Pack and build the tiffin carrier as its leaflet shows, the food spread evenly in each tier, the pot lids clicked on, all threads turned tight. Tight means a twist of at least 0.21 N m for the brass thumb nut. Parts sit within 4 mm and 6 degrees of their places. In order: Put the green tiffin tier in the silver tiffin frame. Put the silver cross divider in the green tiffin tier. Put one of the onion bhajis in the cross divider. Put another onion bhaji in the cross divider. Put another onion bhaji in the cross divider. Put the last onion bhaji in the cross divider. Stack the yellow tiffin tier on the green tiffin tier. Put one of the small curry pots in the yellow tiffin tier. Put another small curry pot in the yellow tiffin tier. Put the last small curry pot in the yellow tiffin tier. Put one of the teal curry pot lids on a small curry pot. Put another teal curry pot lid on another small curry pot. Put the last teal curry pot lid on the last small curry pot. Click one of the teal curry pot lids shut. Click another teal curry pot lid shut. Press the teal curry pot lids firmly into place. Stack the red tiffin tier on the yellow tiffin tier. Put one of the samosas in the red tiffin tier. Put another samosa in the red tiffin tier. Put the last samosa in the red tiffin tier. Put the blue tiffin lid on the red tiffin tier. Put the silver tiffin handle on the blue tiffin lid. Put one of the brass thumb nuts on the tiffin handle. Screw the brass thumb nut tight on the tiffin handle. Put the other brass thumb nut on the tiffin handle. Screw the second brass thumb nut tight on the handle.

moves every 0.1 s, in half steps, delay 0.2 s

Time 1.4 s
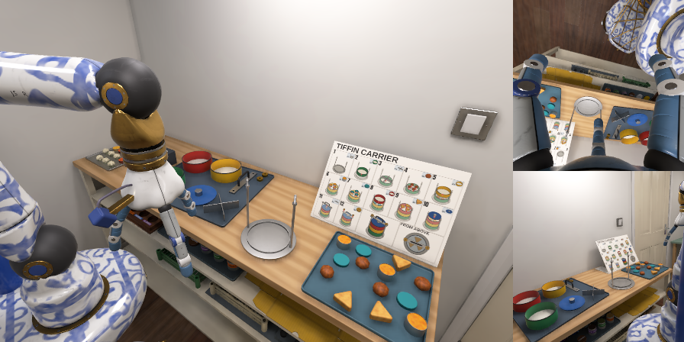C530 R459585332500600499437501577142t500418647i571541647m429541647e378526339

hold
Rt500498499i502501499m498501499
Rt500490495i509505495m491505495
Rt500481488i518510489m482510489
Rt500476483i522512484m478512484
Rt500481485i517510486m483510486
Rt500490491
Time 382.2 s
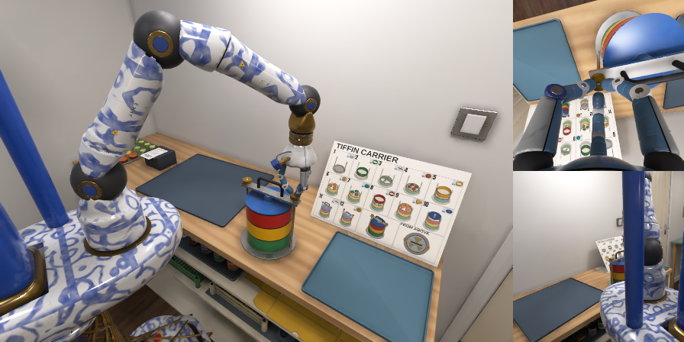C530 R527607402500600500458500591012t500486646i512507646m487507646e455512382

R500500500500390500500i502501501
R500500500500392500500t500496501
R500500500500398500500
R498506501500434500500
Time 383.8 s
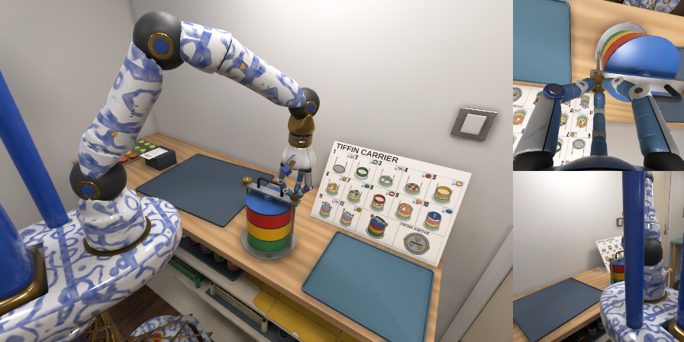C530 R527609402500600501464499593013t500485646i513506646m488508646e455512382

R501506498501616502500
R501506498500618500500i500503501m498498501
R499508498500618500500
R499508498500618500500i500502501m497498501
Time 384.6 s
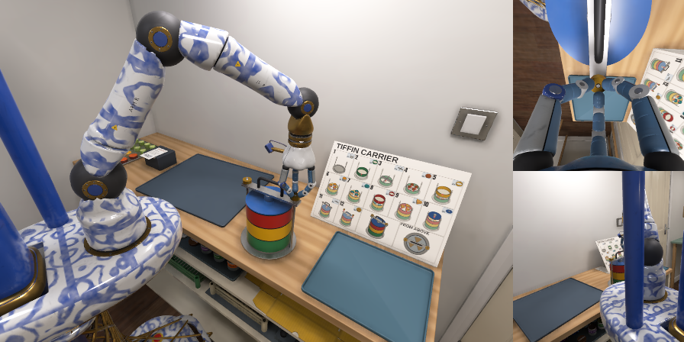C530 R527609402501600500596499527013t500485646i512507646m488508646e453512391

R499506498500618500500
R499508498501620502500
R499508498501620502500
R500508500501618502500i501503501m496499501
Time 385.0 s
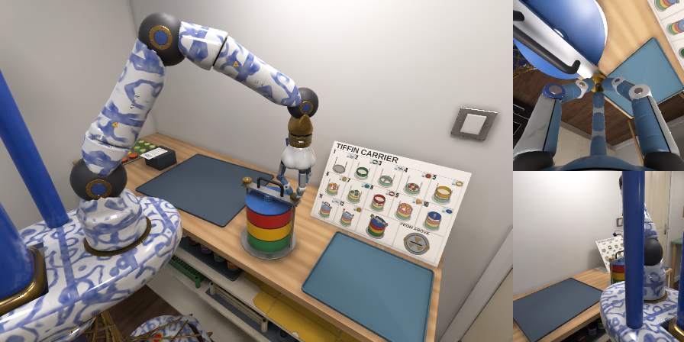C530 R527609402501600500584499446013t500485646i513507646m488507646e452512396

R500506500500618500500
R500506500500618500500
R500506500501618502500
R500508500501620502500i502503502
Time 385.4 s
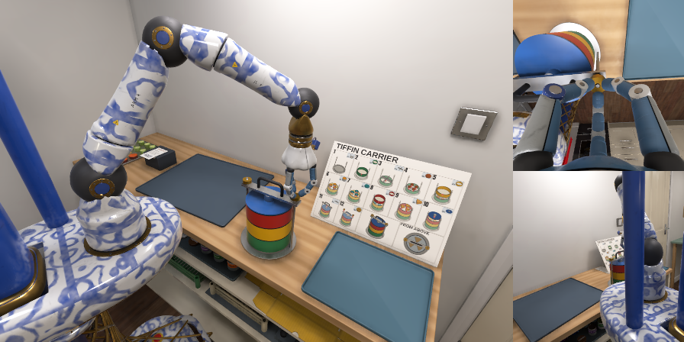C530 R527609402501600500517500401013t500485646i512507646m487506646e452514401

R500508500500618500500i502503502m497500502
R500506500500618500500
R500506500500618500500
R501508502500610500500i503503502
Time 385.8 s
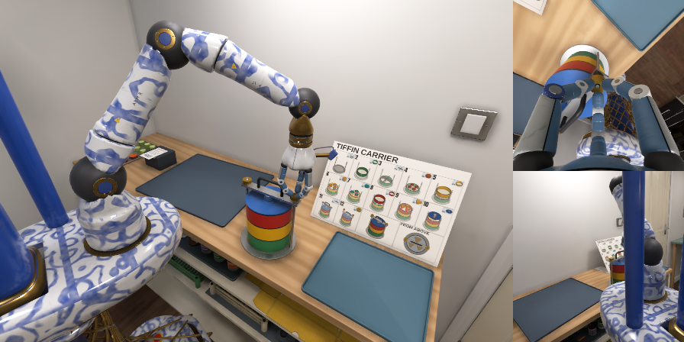C530 R527609402500600500447500415013t500485646i512507646m487507646e451515405

R501508502500572500500i503503502
R501508502500530500500i503503502
hold
Ri504503502
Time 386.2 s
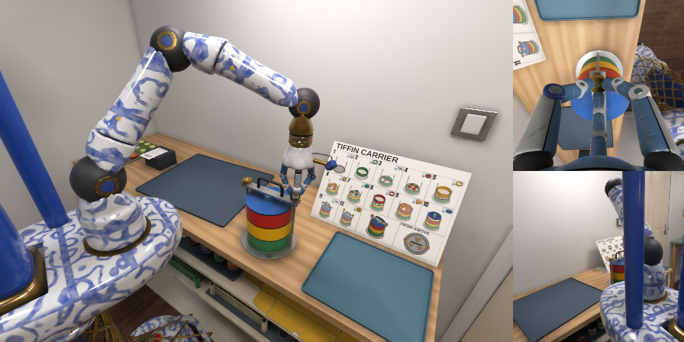C530 R527609402499600500407499463013t500485646i512508647m487507647e451518411

R502500499500500500500
R502496501
R501494502502494499500i503502501m497500501
R499496502502454499500i499498499
R500498500500408500500i498497498m502501499
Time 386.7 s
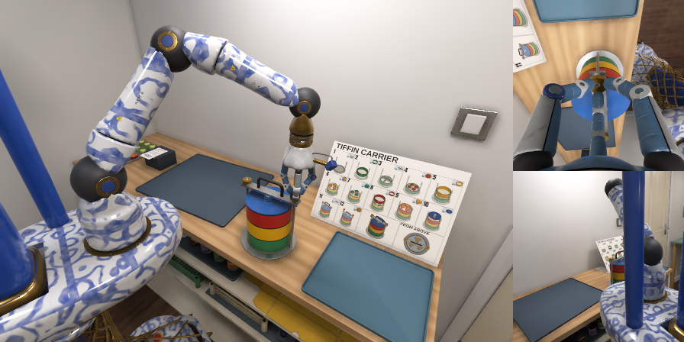C530 R527609402499600500407499462017t500485646i515510648m485507648e451517410

R501500498500382500500
R500500500500380500500i498499499
R500498500500380500500
R500498500500380500500
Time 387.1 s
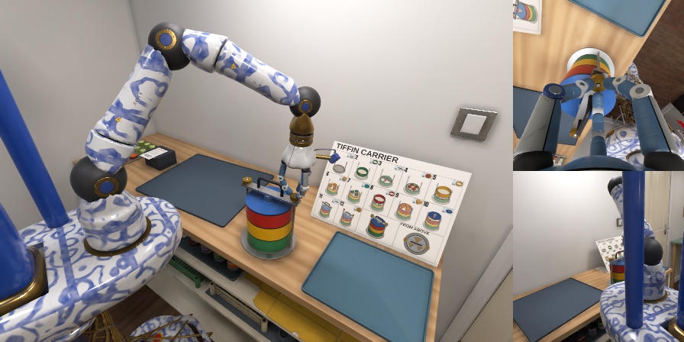C530 R527608402499600500441499420015t500485646i514508647m486508647e451516406

R500500500502378499500
R500502500502378499500
R500500500500378500500
R500500500500380500500
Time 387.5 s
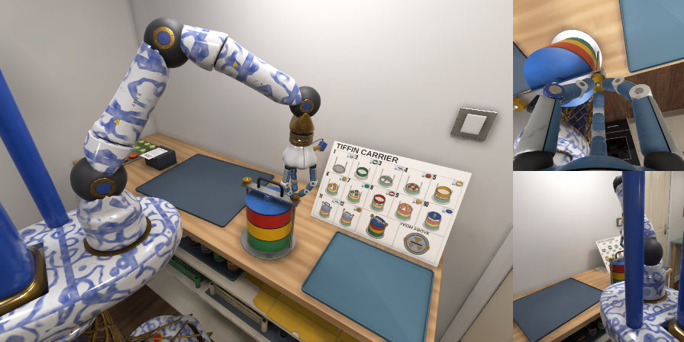C530 R527608402499600500535500406014t500485646i513508646m487508647e452513399

R500500500500380500500
R500500500500380500500
R500498500501378502500
R500500500501378502500
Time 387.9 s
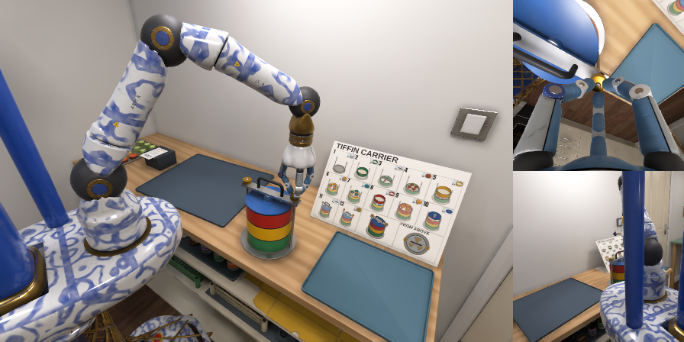C530 R527608402500600499594500467014t500485646i513508646m487508647e453512394

R500500500500378500500
R500500500500380500500
R500500500500380500500
R500500500500378500500
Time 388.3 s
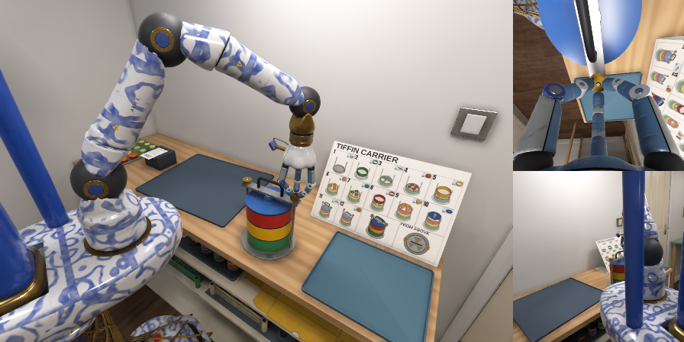C530 R527608402500600499591500542014t500485646i513508646m487508647e454512390

R498500501500378500500
R498500501500380500500
R500500500500380500500
R500500500500378500500
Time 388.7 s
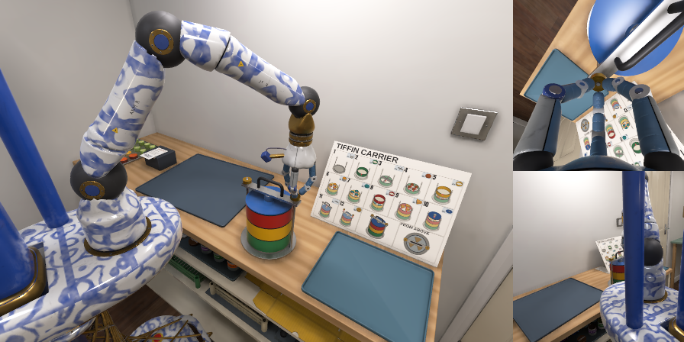C530 R527608402500600500525500597014t500485646i513508646m487508647e454512386

R500500500500378500500
R500502500500380500500
R500502500500378500500
R500502500500386500500
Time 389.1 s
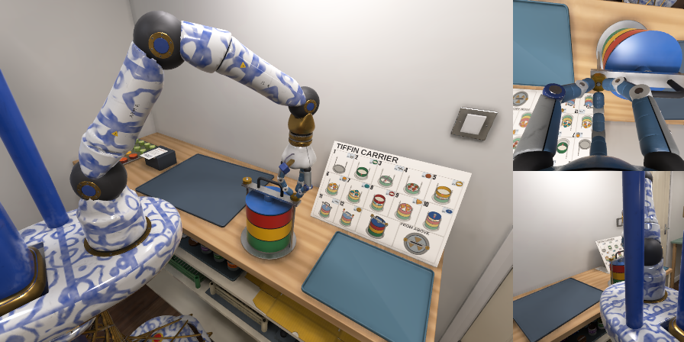C530 R527608402500600500433500574014t500485646i513508646m487508647e456512380

R500506500500426500500
R500510500
R500510500500496500500
hold
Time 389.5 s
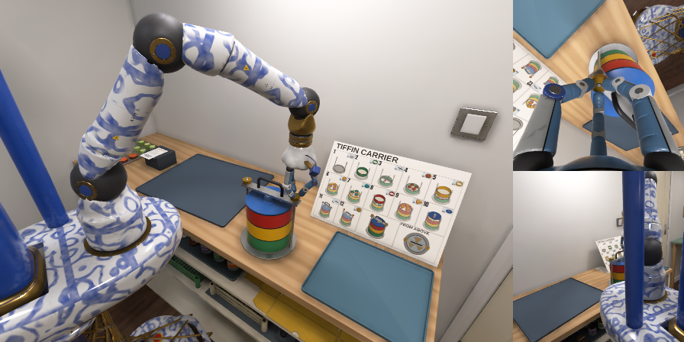C530 R527609402500600500402500518014t500485646i512508646m487508647e457513377

Ri501500501
Ri502500502m501500500
R501508502500508500500m502500499
R501508502500548500500
R501508502500590500500m502499499
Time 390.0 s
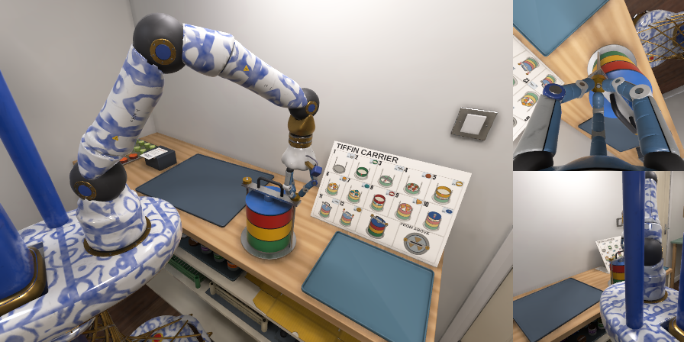C530 R527609402500600500402500518014t500485646i512508645m486508647e457513377

R502506501502612499500i502501502
R502506501502618499500i502502503
R502506499500618500500
R502508499500618500500i502503503
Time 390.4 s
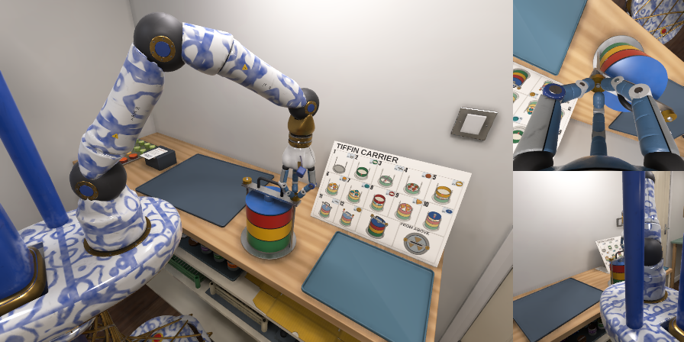C530 R527609402500600500431500572013t500485646i513506646m487508647e456512381

R502508499500618500500
R502506499500618500500i503504503
R502506499500618500500
R502506499498618501500i503505502
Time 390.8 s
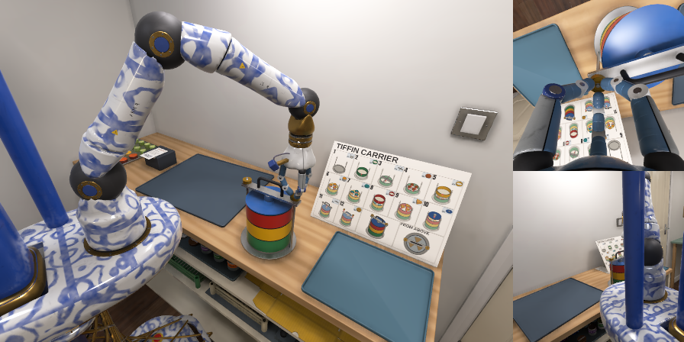C530 R527609402500600500507500600013t500485646i512505646m487508647e455512385

R502508499498620501500
R502508499500620500500i503505502
R500506500499618498500i503506503m502498500
R500506500500618500500
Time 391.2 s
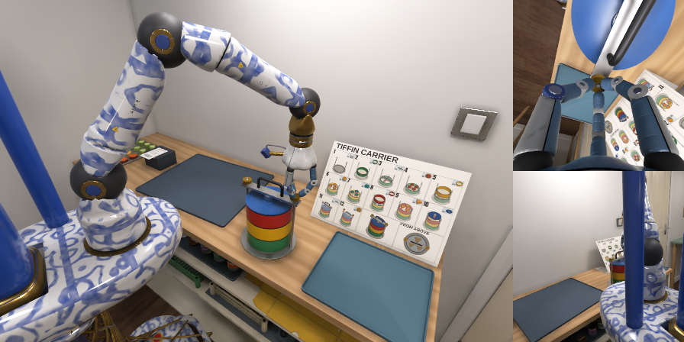C530 R527609402500600500572500570013t500485646i512506646m487508647e454512389

R501506502500618500500i503506503
R502506499500618500500i504507503
R502508499500618500500
R502508499501620502500
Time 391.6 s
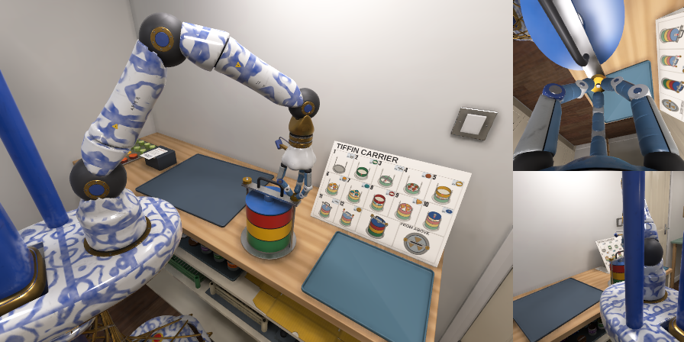C530 R527609402500600500599500483013t500485646i512506646m486507647e453512394

R500506500501620502500m503499498
R501506502500618500500i505508503
R502506499500618500500
R502506499500618500500
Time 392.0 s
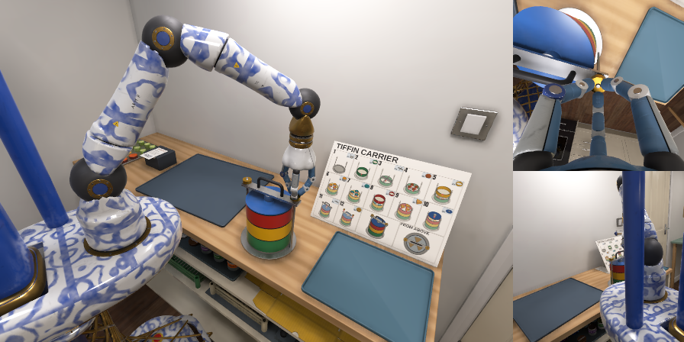C530 R527609402500600501553501416013t500485646i512506646m486508647e452513399

R502506499501620502500i506508503
R502506499501620502500
R502506499500618500500m504497497
R502506499500616500500
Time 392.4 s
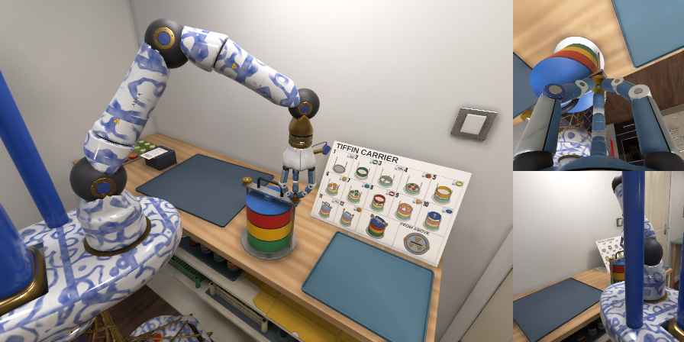C530 R527609402500600501484501401014t500485646i512507646m486508647e452515403

R502506499500618500500m505497497
R502506499501612502500i507507504
R500506500500572500500m505496497
R500506500500530500500
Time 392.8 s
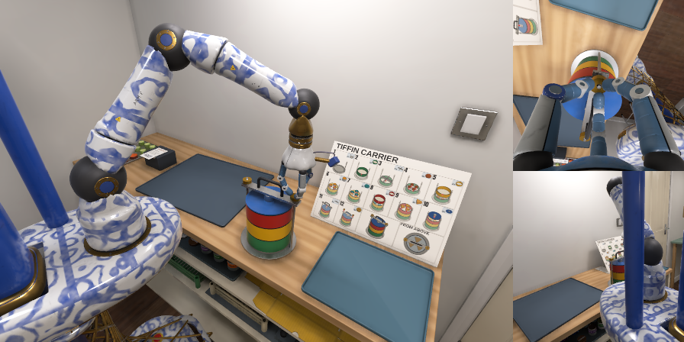C530 R527610402500600500411500455015t500485646i512508646m486509647e451518411

Rm505495498
Ri507506505
R502500499500500500500
R502496499m505495498
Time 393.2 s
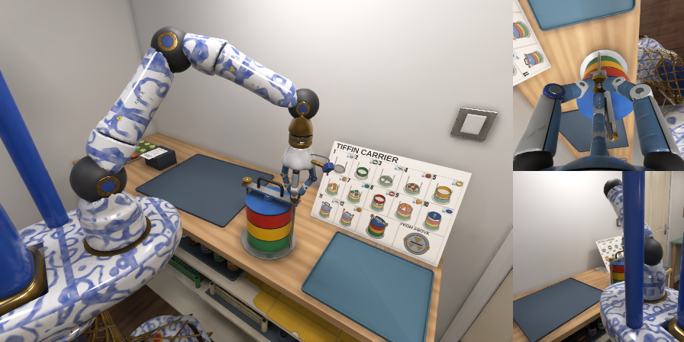C530 R527610402500600500403500475014t500485646i513508646m487508647e451518412

R501494498500494500500m503497499
R499496498500456500500m498502501
R499498498500414500500i499498499
R500498500500392500500i495495496m497503501
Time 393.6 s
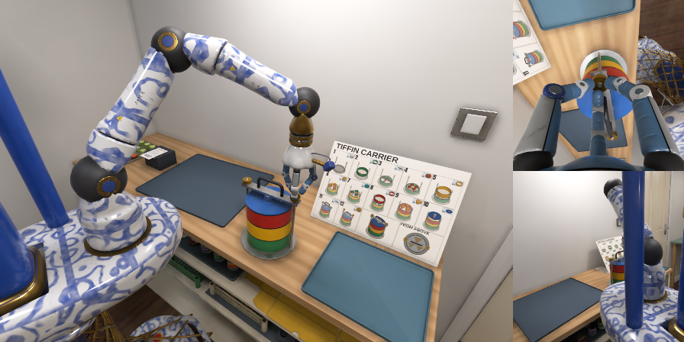C530 R527609402500600500405500469015t500485646i518513650m491504645e451517411

R500500500500384500500
R500500500500384500500i496497498
R500500500500384500500i498498499
R500498500500386500500
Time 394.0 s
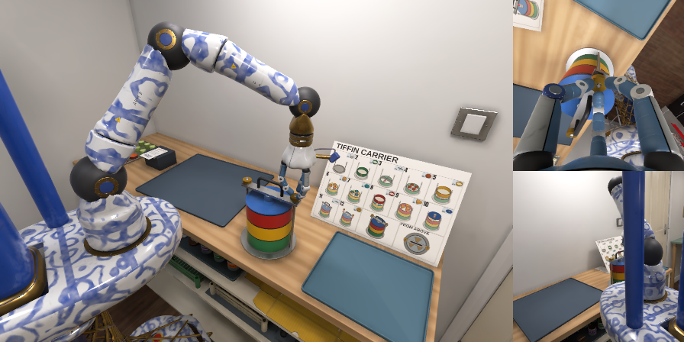C530 R527609402500600500454500411014t500485646i514509647m488507646e451515405

R500498500500386500500
R499500498500384500500
R500500500500386500500
R500500500500386500500
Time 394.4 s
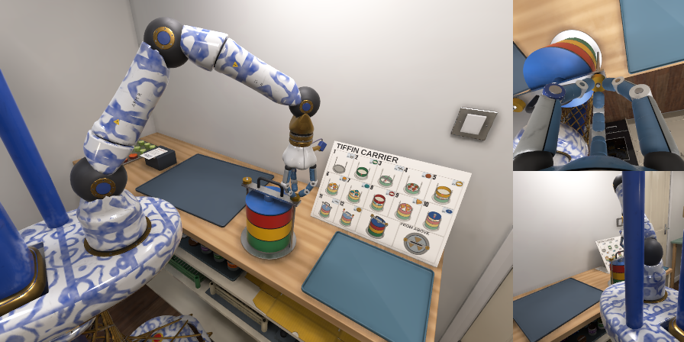C530 R527609402500600499525499403013t500485646i513507647m488507646e452514401

R498500501500384500500
R498500499500386500500
R500500500500386500500
R500500500501384502500
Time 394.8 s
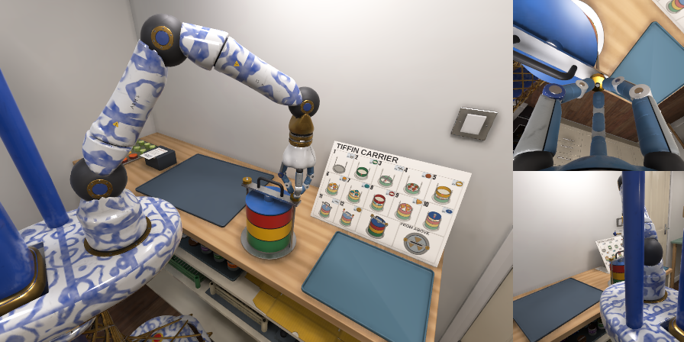C530 R527609402500600500593499463013t500485646i513507647m488507646e452512394

R500500500498384501500
R500500500498384501500
R498500501500384500500
R500502500500384500500
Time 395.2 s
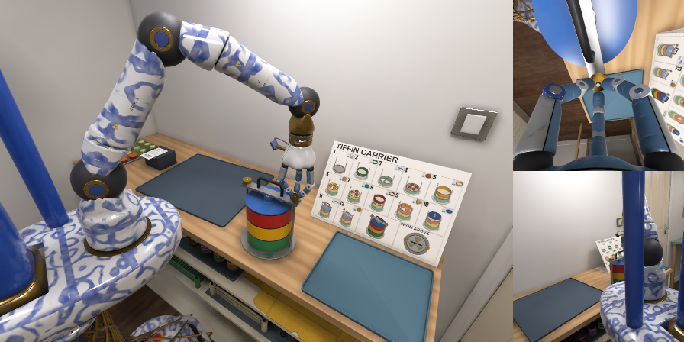C530 R527609402501600499590500544013t500485646i513507647m488507646e453512390

R499500498500386500500
R499500498500386500500
R500500500500384500500
R500500500500386500500
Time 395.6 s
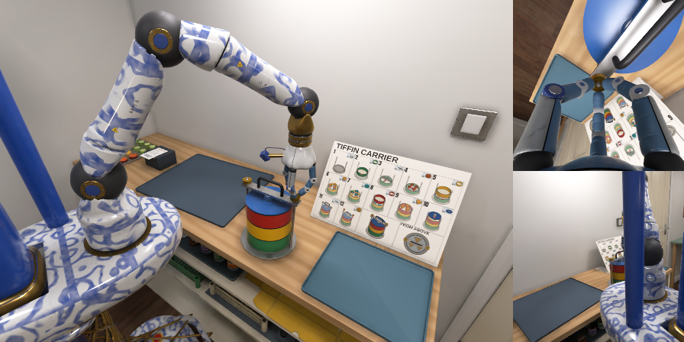C530 R527609402501600500527500596013t500485646i513507647m488507646e454511385

R500500500498386501500
R500500500498386501500
R498500501500384500500
R498500501500386500500
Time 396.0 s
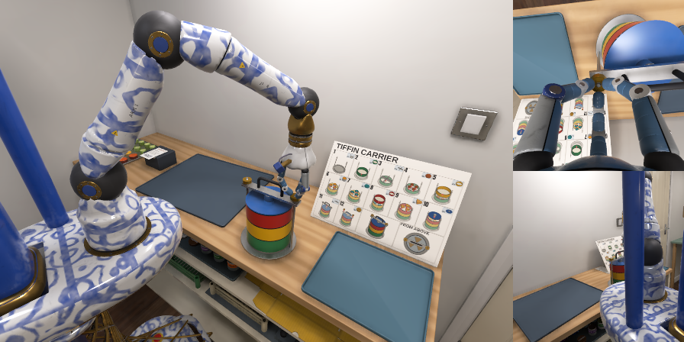C530 R527609402500600500447500585013t500485646i513507647m488507646e456512381

R500502500500392500500
R500506500500432500500
R500512500500474500500
hold
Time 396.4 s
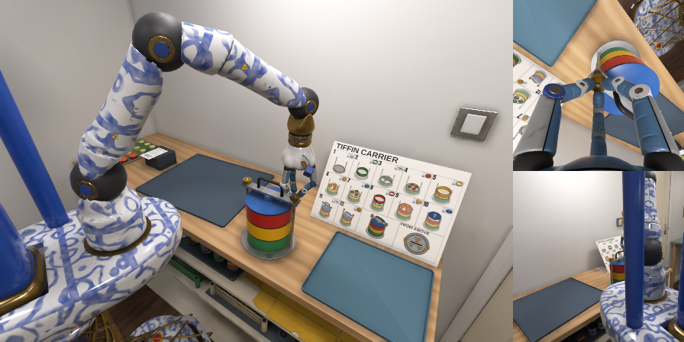C530 R527609402500600500405500530013t500485646i513507647m488507646e457512377

Rm500501501
hold
Ri501501501
R500508500500508500500
R499508498500546500500m499502501
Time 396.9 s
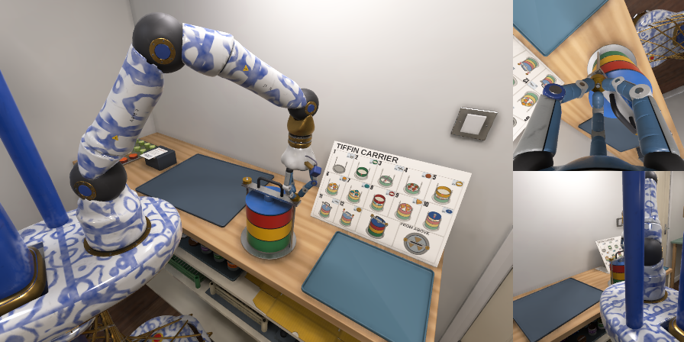C530 R527609402500600500402500518013t500485646i513507646m488506646e457513377

R499508498500590500500
R500508500500612500500i500502502
R502506499500618500500m498501502
R502506499500620500500
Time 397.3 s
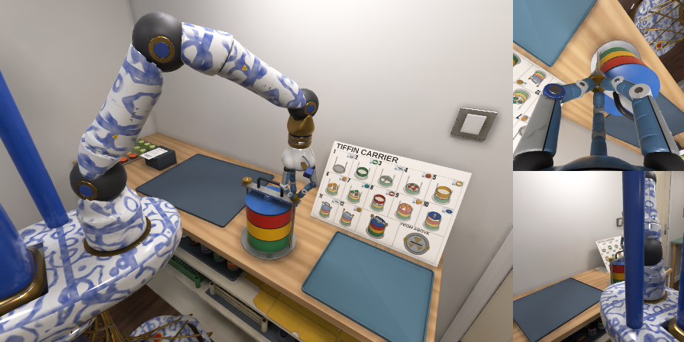C530 R527609402501600500417500556013t500485646i513506646m488508646e456512379

R502508499500618500500i501503502
R502508501500620500500
R502508499500620500500i501503501m498499501
R502506499500618500500
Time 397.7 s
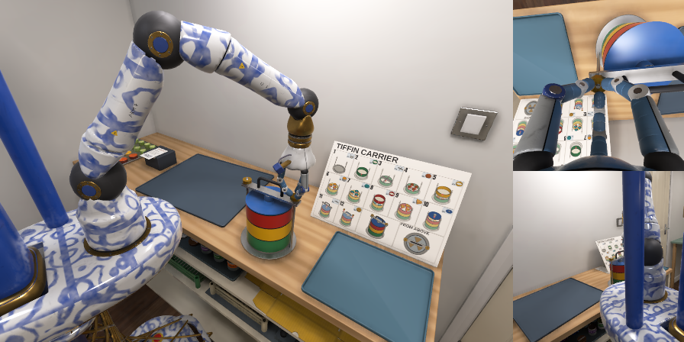C530 R527609402501600500486500599013t500485646i512506647m488509647e455512384

R502506499500618500500i501504501m497499501
R502506499500618500500m497498501
R502506499500618500500
R501508498501620502500m496498501
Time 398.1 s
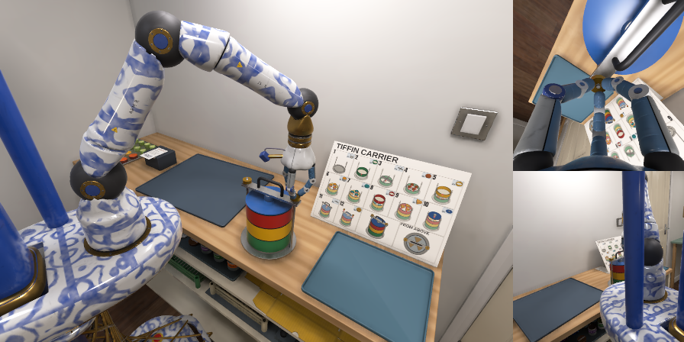C530 R527609402501600500564500577013t500485646i513507647m488508647e454512389

R501506498501618502500
R499506498500618500500
R499506498498618501500
R499506498500618500500i501504501m496499501
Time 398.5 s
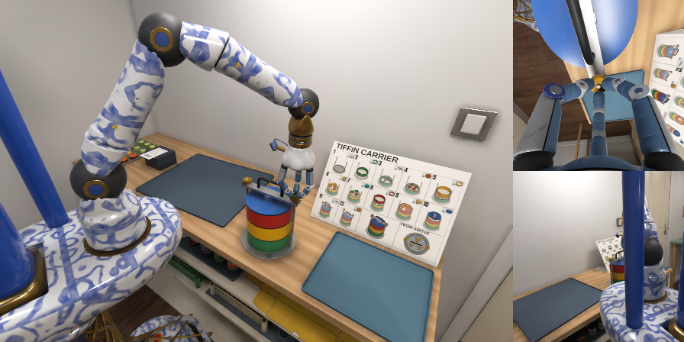C530 R527609402500600500599500515013t500485646i513507647m488508646e453512392

R501508498500618500500
R501508498501618502500
R499506498501618502500
R499506498500618500500m496501502
